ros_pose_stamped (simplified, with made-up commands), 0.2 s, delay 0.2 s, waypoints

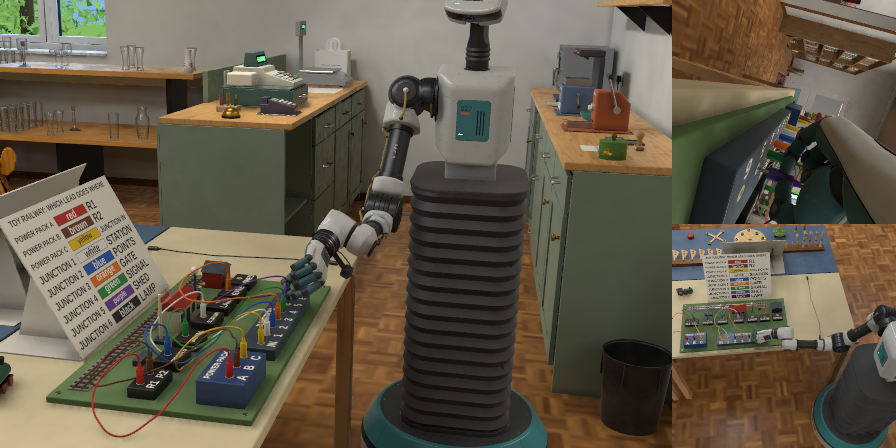R 672 -366 824, 52 -73 -44, 82 58 0, 0, tips 17 36 106, 20 56 108, 7 45 63, -10 43 56, -22 42 51. Base. Camera 2226 36 1416, -95 -18 -26, -19 98 2
pose: {position: {x: 0.6725, y: -0.3657, z: 0.8237}, orientation: {x: 0.391, y: 0.754, z: -0.242, w: 0.468}}
gripper: {position: 0.0001}
thumb: {thumb_x: 0.0168, thumb_y: 0.0357, thumb_z: 0.1062}
index: {index_x: 0.0199, index_y: 0.0565, index_z: 0.1081}
middle: {middle_x: 0.0066, middle_y: 0.0450, middle_z: 0.0626}
ring: {ring_x: -0.0101, ring_y: 0.0428, ring_z: 0.0557}
little: {little_x: -0.0221, little_y: 0.0424, little_z: 0.0507}
base: {forward: 0.0000, left: 0.0000, turn_left: 0.000}

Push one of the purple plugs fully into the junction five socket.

pose: {position: {x: 0.6703, y: -0.3645, z: 0.8163}, orientation: {x: 0.393, y: 0.756, z: -0.239, w: 0.466}}
gripper: {position: 0.0002}
thumb: {thumb_x: 0.0208, thumb_y: 0.0507, thumb_z: 0.0982}
index: {index_x: 0.0223, index_y: 0.0396, index_z: 0.0953}
middle: {middle_x: 0.0066, middle_y: 0.0450, middle_z: 0.0625}
ring: {ring_x: -0.0103, ring_y: 0.0430, ring_z: 0.0555}
little: {little_x: -0.0217, little_y: 0.0425, little_z: 0.0508}
base: {forward: 0.0007, left: 0.0000, turn_left: 0.000}
